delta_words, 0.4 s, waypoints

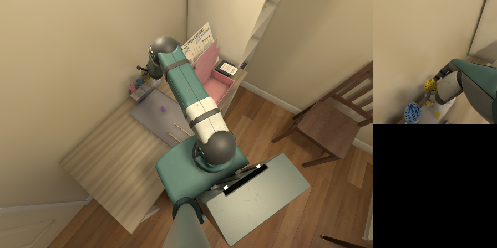R -284 794 746, -63 76 14, 21 0 98, 17, tips 15 23 124, 16 67 125, 7 45 67. Base. Head -30 66. Camera 943, 0 91 41, 100 0 0

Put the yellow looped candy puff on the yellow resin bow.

R down 8 away 1 tipaway 0 close 15t501505499i501495499m500500500 B500500500
